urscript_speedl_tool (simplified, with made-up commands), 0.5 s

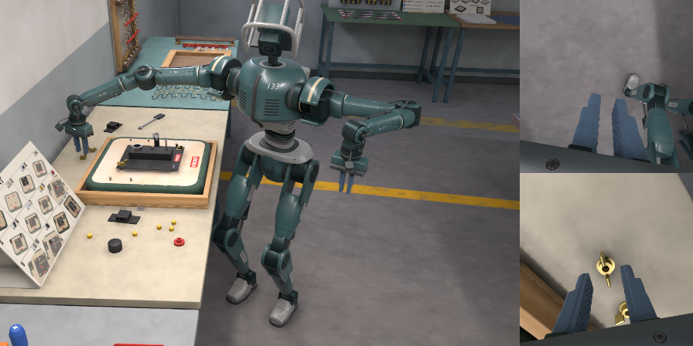R -710 988 1856, 0 100 0, -90 0 43, 31. L 316 844 1382, -1 100 1, -90 -1 43, 14. Base. Camera 1030, 2 50 87, 100 -4 0

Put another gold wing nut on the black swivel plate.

right: speedl(in_tool([0.001, -0.002, 0.040, -0.01, -0.01, 0.00]), a=5)
right: rq_move(184)
left: speedl(in_tool([0.000, 0.000, 0.000, 0.00, 0.00, 0.00]), a=5)
left: rq_move(222)
set_base([0.000, 0.000, 0.000])
